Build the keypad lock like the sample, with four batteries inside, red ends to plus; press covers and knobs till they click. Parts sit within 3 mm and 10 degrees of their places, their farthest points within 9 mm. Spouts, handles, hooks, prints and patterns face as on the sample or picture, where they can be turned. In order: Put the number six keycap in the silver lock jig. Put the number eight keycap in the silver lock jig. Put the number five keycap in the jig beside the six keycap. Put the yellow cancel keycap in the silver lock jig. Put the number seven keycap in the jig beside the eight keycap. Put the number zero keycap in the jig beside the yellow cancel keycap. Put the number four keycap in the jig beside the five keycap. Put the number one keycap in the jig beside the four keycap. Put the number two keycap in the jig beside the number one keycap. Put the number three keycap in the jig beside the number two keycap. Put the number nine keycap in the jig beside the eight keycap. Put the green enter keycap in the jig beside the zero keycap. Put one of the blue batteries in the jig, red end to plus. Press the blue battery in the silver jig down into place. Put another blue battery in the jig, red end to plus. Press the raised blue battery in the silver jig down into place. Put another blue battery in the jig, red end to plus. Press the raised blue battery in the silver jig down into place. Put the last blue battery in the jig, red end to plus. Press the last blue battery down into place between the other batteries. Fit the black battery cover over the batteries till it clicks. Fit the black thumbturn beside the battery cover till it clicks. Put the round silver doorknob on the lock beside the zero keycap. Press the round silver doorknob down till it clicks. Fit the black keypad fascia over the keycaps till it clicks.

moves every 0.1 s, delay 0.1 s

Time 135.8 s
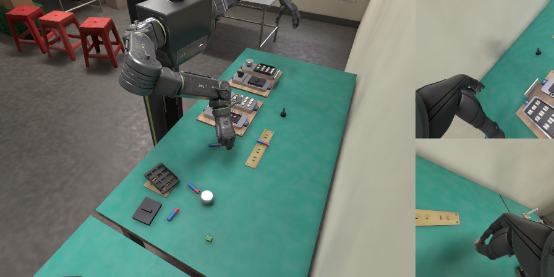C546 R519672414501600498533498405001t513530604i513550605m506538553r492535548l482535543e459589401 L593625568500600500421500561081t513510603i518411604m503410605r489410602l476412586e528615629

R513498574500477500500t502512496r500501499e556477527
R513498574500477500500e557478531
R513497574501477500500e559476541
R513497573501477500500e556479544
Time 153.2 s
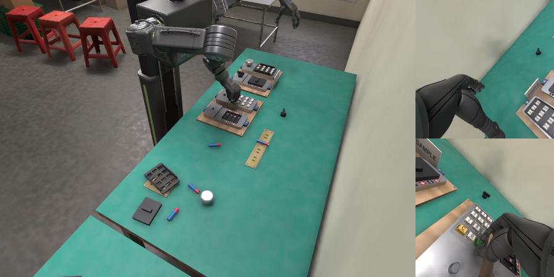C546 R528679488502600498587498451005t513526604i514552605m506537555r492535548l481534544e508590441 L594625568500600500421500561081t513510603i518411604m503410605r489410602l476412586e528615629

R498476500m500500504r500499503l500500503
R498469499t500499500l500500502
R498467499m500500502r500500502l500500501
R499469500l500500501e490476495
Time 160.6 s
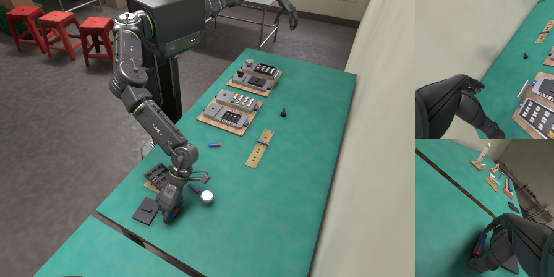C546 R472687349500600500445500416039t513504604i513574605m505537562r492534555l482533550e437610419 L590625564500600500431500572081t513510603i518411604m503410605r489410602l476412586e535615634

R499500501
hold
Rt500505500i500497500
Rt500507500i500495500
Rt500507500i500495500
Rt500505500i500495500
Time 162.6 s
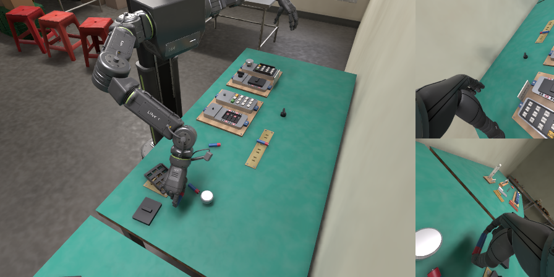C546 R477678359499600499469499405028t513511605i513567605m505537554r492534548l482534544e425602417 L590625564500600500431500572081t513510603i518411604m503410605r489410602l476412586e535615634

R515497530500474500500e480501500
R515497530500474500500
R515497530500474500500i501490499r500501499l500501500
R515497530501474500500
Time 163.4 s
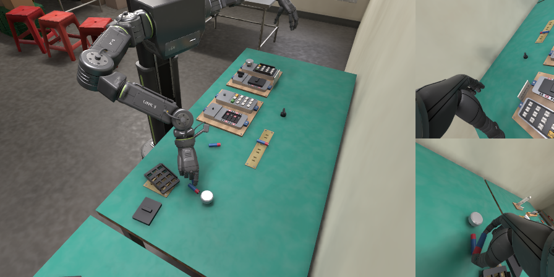C546 R488676379499600500529500404028t512512605i513568605m505538553r491536547l482535543e414600418 L590625564500600500431500572081t513510603i518411604m503410605r489410602l476412586e535614634

R515497530501475499500t501511498i500489499r500501500
R514497530501475500500e496496501
R514497530500475500500e497493501
R514497530500474500500
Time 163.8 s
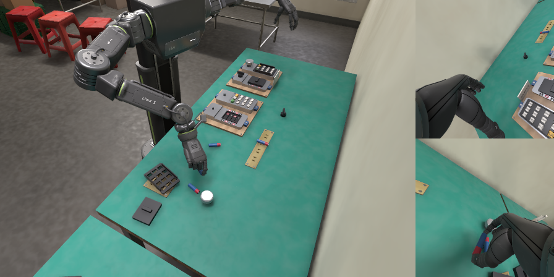C546 R493676388500600500554500416028t513512604i512568605m505538553r491536547l482535543e412600418 L590625564500600500431500572081t513510603i518411604m503410605r489410602l476412586e535615634

R515497530500474500500
R515497530501474500500
R515497530501474500500
R514497530501474500500t501510499i501490499e503504499
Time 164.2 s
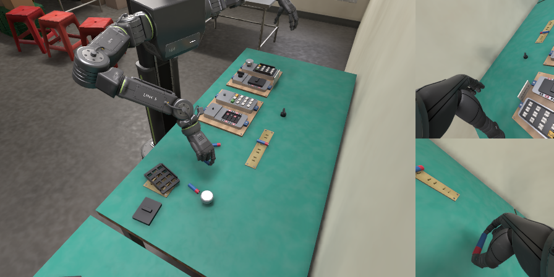C546 R498675397499600499573500432028t513512604i512568605m505538553r491536547l482535543e412598418 L590625564500600500431500572081t513510603i518411604m503410605r489410602l476412586e535616634

R515497530500474499500e503502500 Le499497500
R514497530500474499500
R514498530500474499500
R515497530500475500500
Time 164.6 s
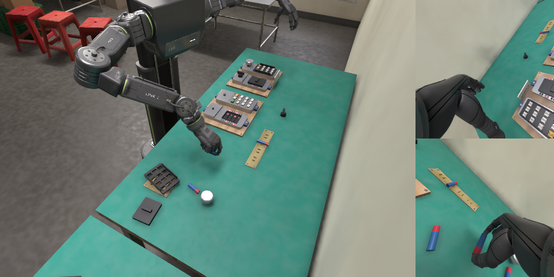C546 R503674407500600500591500458028t513512604i512568605m505538553r491536547l482535543e414598418 L590625564500600500431500572081t513510603i518411604m503410605r489410602l476412586e535615634

R515497530500475500500e512499499
R515496530500475500500e513500499
R515497530501474500500
R515497529501474499500
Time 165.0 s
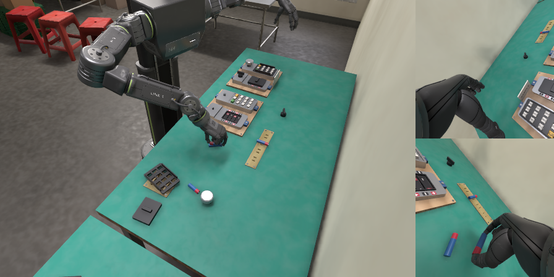C546 R508673417499600499599500485028t513512604i512568605m505538553r491536547l482535543e418598417 L590625564500600500431500572081t513510603i518411604m503410605r489410602l476412586e535616634

R515497530501474499500
R515497530500474499500
R514497530500474500500
R514497530500474500500
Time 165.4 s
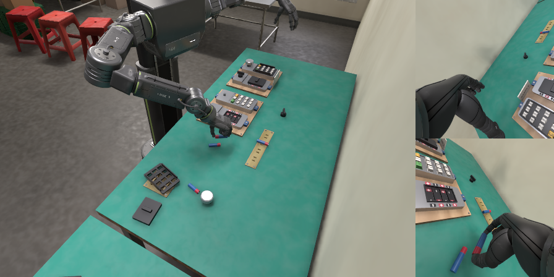C546 R513673425500600500600500510028t513512604i512568605m505538553r491536547l482535543e422597417 L590625564500600500431500572081t513510603i518411604m503410605r489410602l476412586e535615634

R514497530500474500500
R515497530500474499500
R515497530500474499500
R515497530501474500500
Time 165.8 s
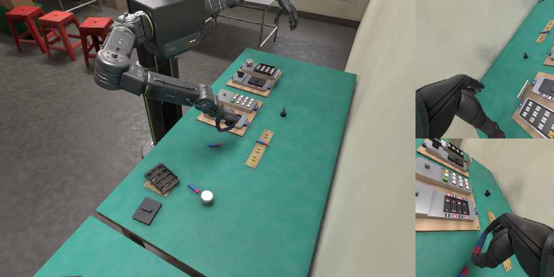C546 R518672435500600499592500540028t513512604i512568605m505538553r491536547l482535543e430601417 L590625564500600500431500572081t513510603i518411604m503410605r489410602l476412586e535616634

R514497530500474500500e525509503
R514497530500474500500t499510499e528508504
R514497530500474499500
R514498530501474500500
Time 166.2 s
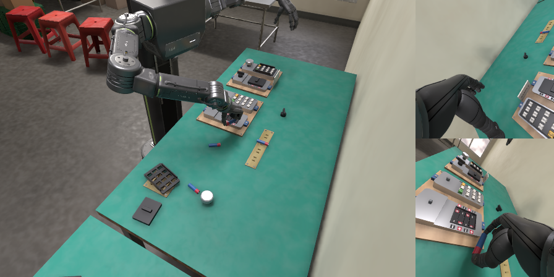C546 R522671443500600499579501562028t513512604i512568605m505538553r491536547l482535543e436603418 L590625564500600500431500572081t513510603i518411604m503410605r489410602l476412586e535616634

R515498531501474500500
R517502534501476500500
R517507535500479500500
R513515527500485499500e530512512
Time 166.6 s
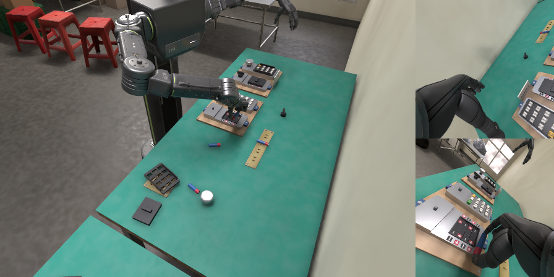C546 R528671453499600500558500581028t512512604i512568605m505538553r491536547l482535543e446607421 L590625564500600500431500572081t513510603i518411604m503410605r489410602l476412586e535616634

R507520516
R502517506
R499511502
Rt502510499
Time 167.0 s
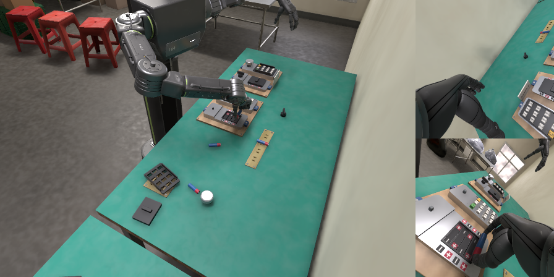C546 R531677460500600500547500588028t511512604i512568605m505538553r491536547l482535543e453611424 L590625564500600500431500572081t513510603i518411604m503410605r489410602l476412586e535615634

hold
hold
hold
hold
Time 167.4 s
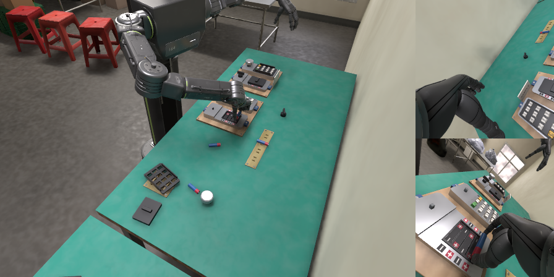C546 R531678460500600500547500588028t513512604i512568605m505538553r491536547l482535543e453611424 L590625564500600500431500572081t513510603i518411604m503410605r489410602l476412586e535615634

hold
R498499499
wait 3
R498500500498499501500
R498501500497498502500
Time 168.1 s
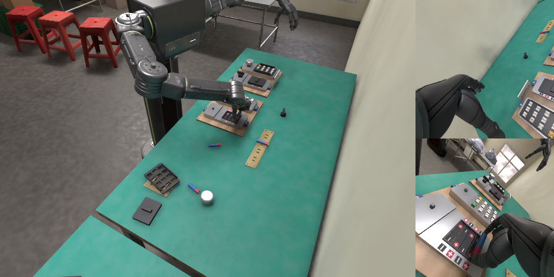C546 R531678460500600500547500588028t513512604i512568605m505538553r491536547l482535543e453611424 L590625564500600500431500572081t513510603i518411604m503410605r489410602l476412586e535615634

R498503500
R499505501
R499506501
R499506500
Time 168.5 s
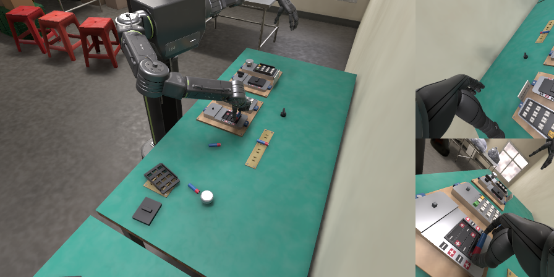C546 R531679460498600498546503589028t513512604i512568605m505538553r491536547l482535543e455611424 L590625564500600500431500572081t513510603i518411604m503410605r489410602l476412586e535615634

hold
hold
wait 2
R499500501t500505500i501495500
Rt501500500i500499500
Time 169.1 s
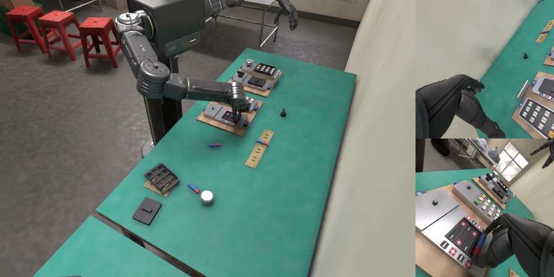C546 R531680460498600497546503589028t513511604i512568605m505538553r491536547l482535543e455612424 L590625564500600500431500572081t513510603i518411604m503410605r489410602l476412586e535615634

Rt500499500i500501500
Rt500499500i500502500
R498499500t500497500i500503500
R498497500t500495500i500504500m500499503r500500501l500500501
R499494500499500500500m500500505r500498505l500498504
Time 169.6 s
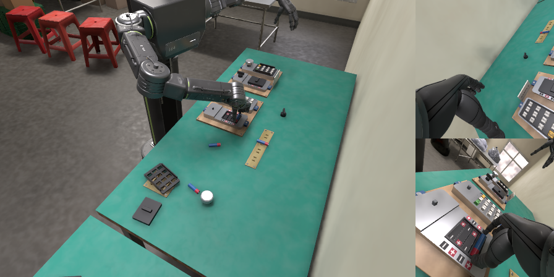C546 R531680460498600497546503589032t513509605i512570605m505538553r491536547l482535543e455612424 L590625564500600500431500572081t513510603i518411604m503410605r489410602l476412586e535615634

R499490499497501501500i500502500m500500505r500499503l500499503
R496489494496501502500m500500505r500498504l501498504
R492490488496501502500m500499504r500498503l501499503
R488493480496501502500
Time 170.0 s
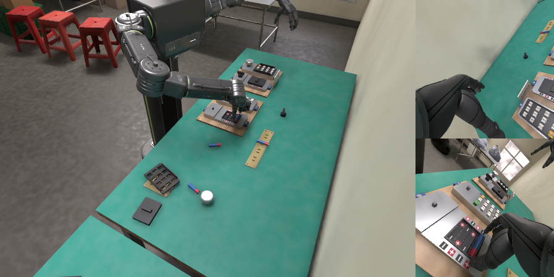C546 R531678459497600495546505588036t513506605i512573605m505537559r492535551l482534547e455610424 L590625564500600500431500572081t513510603i518411604m503410605r489410602l476412586e535615634

R487497477496501502500m500500502r500500502
R489502481l500500501
R493507489l500500501e498500499
R496509495r500500501
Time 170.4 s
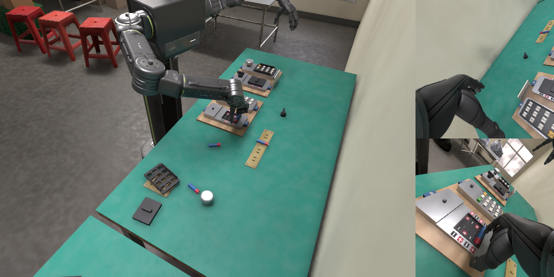C546 R527677452495599491547510588036t513506605i512573605m505537562r492533554l482533549e451608422 L590625564500600500431500572081t513510603i518411604m503410605r489410602l476412586e535615634

R498510498
R499510500
R499511500
R499510499
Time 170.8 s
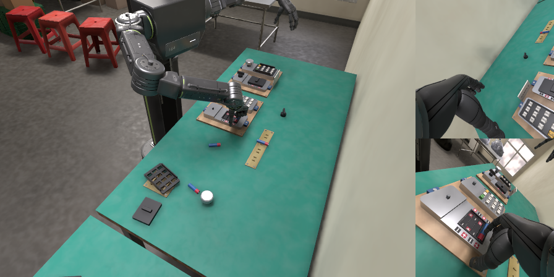C546 R527679452495599491547510588036t513506604i512573605m505537562r492533555l482533550e452609423 L590625564500600500431500572081t513510603i518411604m503410605r489410602l476412586e535615634

R498509499
hold
hold
R498504499t500499500i501502500
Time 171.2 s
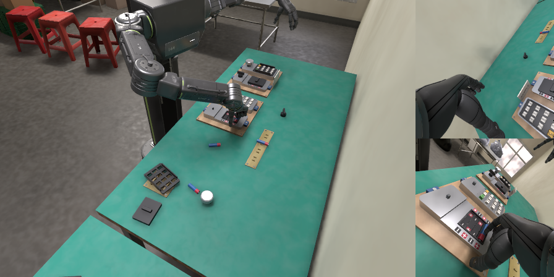C546 R527680452496600492547509588036t513506605i512573605m505537562r492533555l482533550e451610423 L590625564500600500431500572081t513510603i518411604m503410605r489410602l476412586e535615634

R498498498
R499489498498502501500
R500480498499505501500i501502501
R503477496499512500500
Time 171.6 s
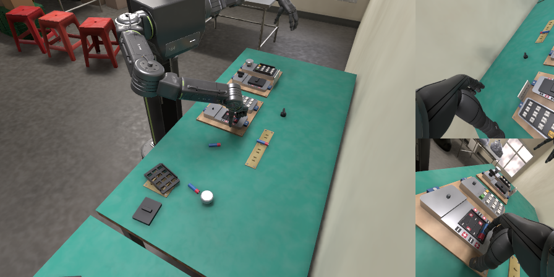C546 R527679452495600492548510587038t513505605i513575605m505537562r492533555l482533550e451608422 L591625564500600500431500572081t513510603i518411604m503410605r489410602l476412586e535615634

R507482493500518499500i500499500e497485498
R512489489501522499500e498487499
R514494487502524499500
R515497486502525499500
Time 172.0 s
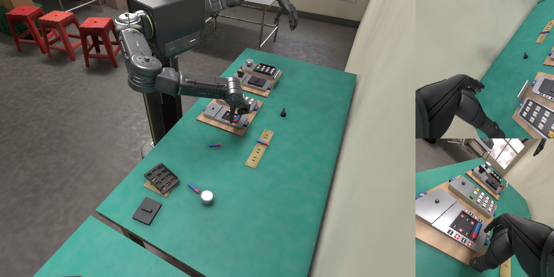C546 R530673449494600493563509577038t513505604i513574605m505537562r492533555l482533550e450604422 L590625564500600500431500572081t513510603i518411604m503410605r489410602l476412586e535615634

R515498486501525498500
R515499486501525498500
R515499486500525498500
R515500486501525498500e507489503
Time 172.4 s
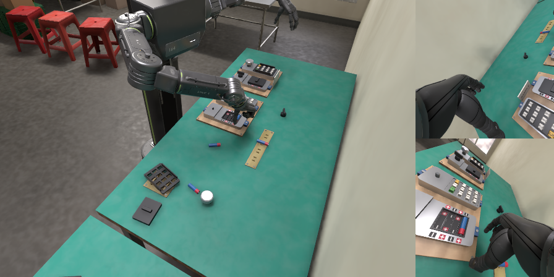C546 R535673445494600496582507557038t513505604i513574605m505537562r492533555l482533550e451602422 L590625564500600500431500572081t513510603i518411604m503410605r489410602l476412586e535615634

R515500486500525498500e509486504
R515500486500525498500e510485505
R515500486500525498500e514483507
R515500486500525498500e515484508
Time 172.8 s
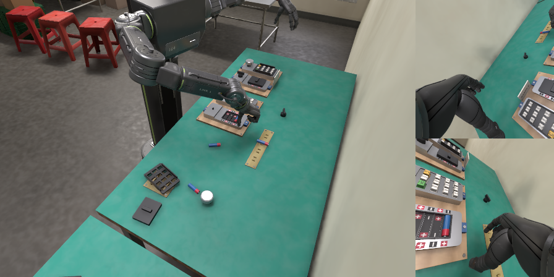C546 R539673441494600498593506536038t513505604i513574605m505537562r492533555l482533550e453599423 L590625564500600500431500572081t513510603i518411604m503410605r489410602l476412586e535615634

R515500486500525497500e513489507
R515501487500526497500e514495507
R515501487500526497500
R515502486500526498500
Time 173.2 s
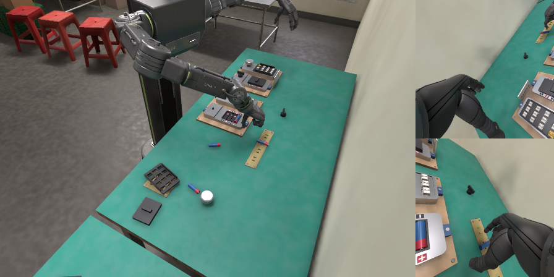C546 R544673437496600499600504509038t513505604i513574605m505537562r492533555l482533550e457595425 L590625564500600500431500572081t513510603i518411604m503410605r489410602l476412586e535615634

R515502486500526498500
R515502486500525498500
R515503487500525498500
R514505487499525498500
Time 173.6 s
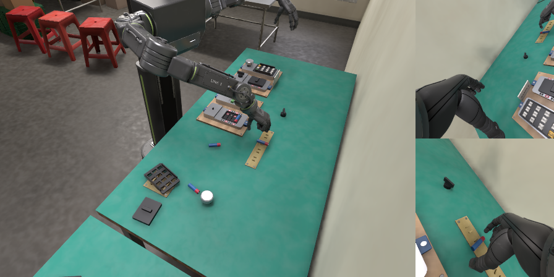C546 R550674432498600501597502478038t513505604i513574605m505537562r492533555l482533550e463595428 L590625564500600500431500572081t513510603i518411604m503410605r489410602l476412586e535615634

R513508488499525498500e519509511
R509515491499519498500
R505520495499512498500
R501517498
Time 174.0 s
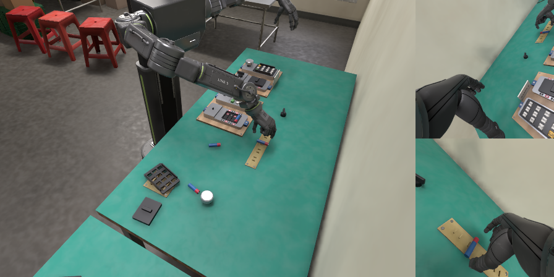C546 R554677428499600500590501456038t513505604i513574605m505537562r492533555l482533550e467598430 L590625564500600500431500572081t513510603i518411604m503410605r489410602l476412586e535615634

Re503512501
R499504500500501500500
hold
hold
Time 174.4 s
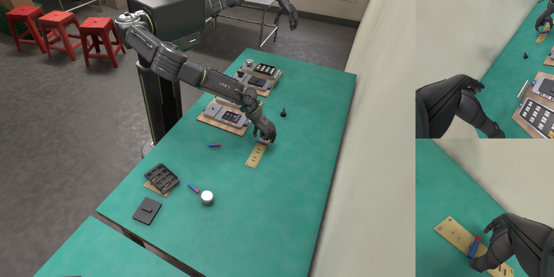C546 R555681428500600500588500452038t513505604i513574605m505537562r492533555l482533550e468601431 L590625564500600500431500572081t513510603i518411604m503410605r489410602l476412586e535615634

hold
R499504500
R499510500500499500500e499513500
R499513501e499517500
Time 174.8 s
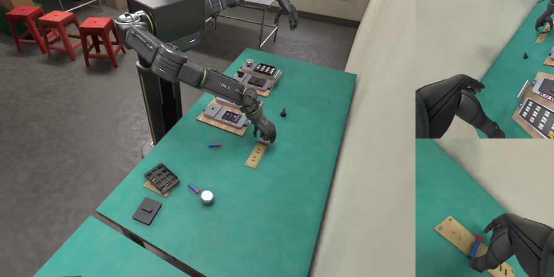C546 R555683428500600500588500452038t513505604i513574605m505537562r492533555l482533550e468603431 L590625564500600500431500572081t513510603i518411604m503410605r489410602l476412586e535615634

R499512500e500518500
R498508500
hold
hold
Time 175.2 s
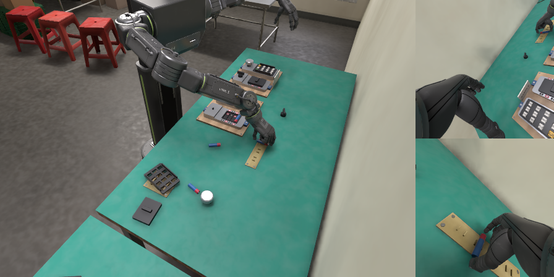C546 R555686428500600500588500453038t513505604i513574605m505537562r492533555l482533550e468607431 L590625564500600500431500572081t513510603i518411604m503410605r489410602l476412586e535615634

R499500500
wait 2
Rt500502500i500497500
Rt500504500i500494500
Rt500504500
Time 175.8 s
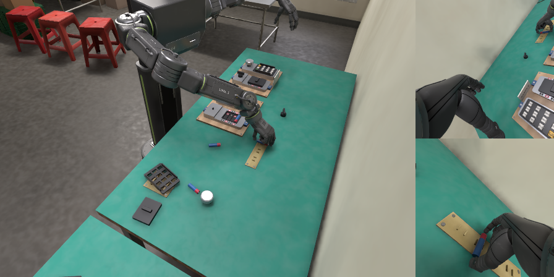C546 R555686428500600500588500453035t513506604i513571605m505537562r492533555l482533550e468607431 L590625564500600500431500572081t513510603i518411604m503410605r489410602l476412586e535615634

Rt500504500i500495500
Rt500504500
Rt500499500i499500500
Rt500504500i500495500
Rt500509499i500490499m500500497r500501498l500500498
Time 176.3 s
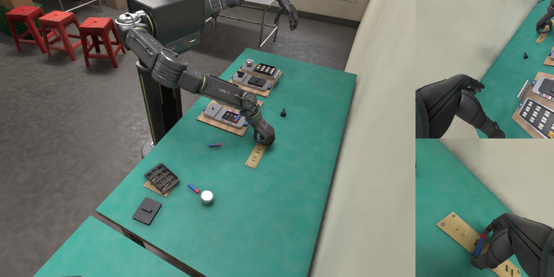C546 R555686428500600500588500453031t513509605i513568605m505537562r492533555l482533550e468607431 L590625564500600500431500572081t513510603i518411604m503410605r489410602l476412586e535615634

Rt500513499i501488499r500500497l501500498
R499496500
R499491500t501514499i502487498m500500497r500500498l501500498
R498482500500498500500r500500498
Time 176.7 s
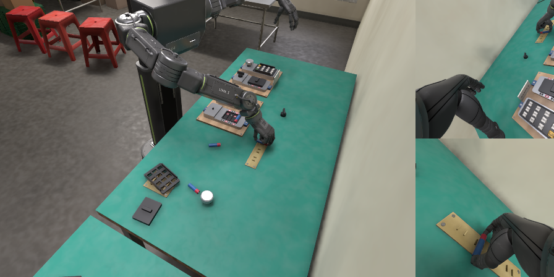C546 R555686428500600500588500453028t513510605i513566605m505537559r492533553l483533548e467607431 L590625564500600500431500572081t513510603i518411604m503410605r489410602l476412586e535615634

R497476502500495500500t500512498m500500497r500500498l500500498
R494476506500489500500i500490499m500500497r500500498l500500498
R491478511500483499500t499493501i498510502m500500505r500500504l500500503
R487484514500478499500i499512502r500501504l500500504
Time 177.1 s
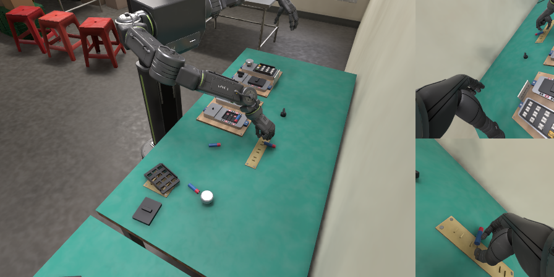C546 R555680428500600500590500457010t513522603i514554604m505537556r492533550l482533546e466603430 L590625564500600500431500572081t513510603i518411604m503410605r489410602l476412586e535615634

R489490512500483500500
R492495507m500500502r500500502
Rl500500501
R498499501500498500500
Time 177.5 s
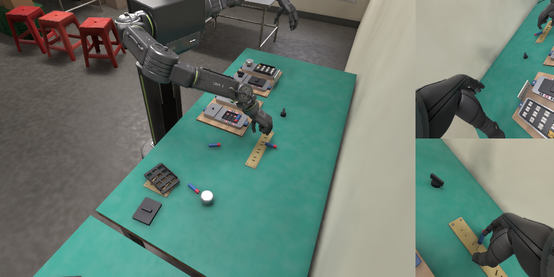C546 R552676432500600500597500475025t512514605i513566606m505537562r492534555l482533550e461600427 L590625564500600500431500572081t513510603i518411604m503410605r489410602l476412586e535615634

hold
hold
hold
R507502495500501502500t500499500
